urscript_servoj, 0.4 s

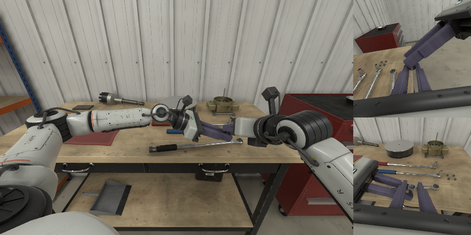R joints 68 -9 -53 75 -138 61 23, 588 242 148, 51 69 -51, 74 -65 -15, 30. L joints 66 78 -69 107 -61 24 -39, 580 249 119, 68 -64 -35, -69 -72 -3, 20. Torso joints 322. Camera 135 65 421, 63 63 -45, 71 -71 0
servoj([1.1928, -0.1557, -0.9283, 1.3045, -2.4157, 1.0650, 0.4061]) # right
rq_move(196) # right
servoj([1.1464, 1.3529, -1.2006, 1.8660, -1.0605, 0.4259, -0.6893]) # left
rq_move(215) # left
set_torso([0.322])

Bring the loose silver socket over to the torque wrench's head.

rq_move(255) # right
rq_move(172) # left
